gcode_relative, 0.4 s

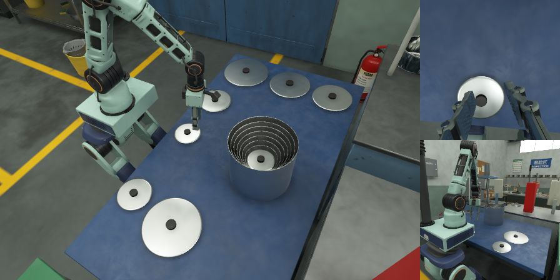R 344 114 133, -9 -5 -99, 39 -92 1, 49. Base. Camera 866 -507 971, -39 51 -77, 85 51 -9

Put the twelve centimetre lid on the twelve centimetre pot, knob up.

G91 G1 X-61.8 Y9.1 Z-48.4 A-0.2 B1.4 C3.0 S48.8
